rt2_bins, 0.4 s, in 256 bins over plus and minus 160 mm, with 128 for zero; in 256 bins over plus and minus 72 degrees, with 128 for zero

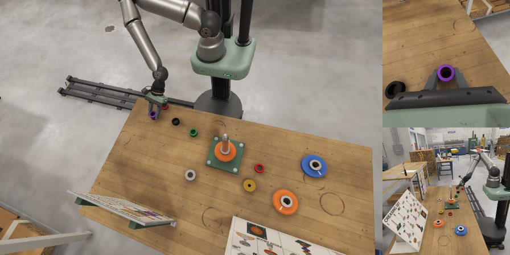R 448 -206 800, 67 -15 -73, -21 -98 0, 38. Base. Camera 801 280 1632, -36 -28 -89, -33 93 -16

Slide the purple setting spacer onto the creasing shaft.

0 129 129 139 128 128 128 254 128 128 128
